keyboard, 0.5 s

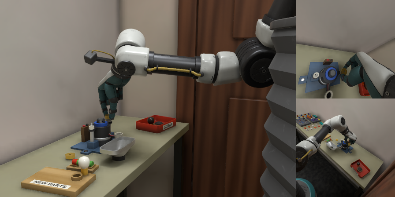R -114 203 849, 0 100 0, -54 0 84, 8, tips 14 30 123, 15 63 125, 6 45 63, -10 43 56, -22 42 51. Base. Camera 284, 0 18 98, 100 0 0

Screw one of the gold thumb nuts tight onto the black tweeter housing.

> e8 x8
